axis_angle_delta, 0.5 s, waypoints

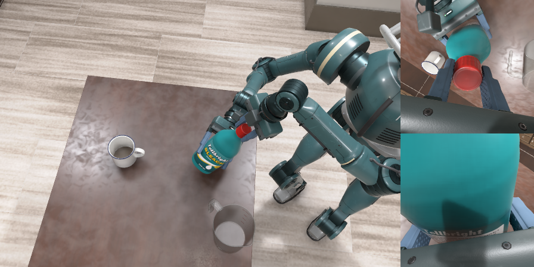R 547 -236 124, 91 34 -24, 42 -82 40, 83. L 481 -196 279, 31 -30 -90, 31 93 -20, 34. Camera 911 112 1197, -32 -36 -88, -78 62 3

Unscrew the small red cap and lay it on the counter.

right position: 0.0 0.0 0.1; rotation: 0.29 -0.80 -0.52 0.6; gripper: 7.4
left position: -0.1 0.1 0.1; rotation: -0.31 0.31 0.90 64.4; gripper: 0.0
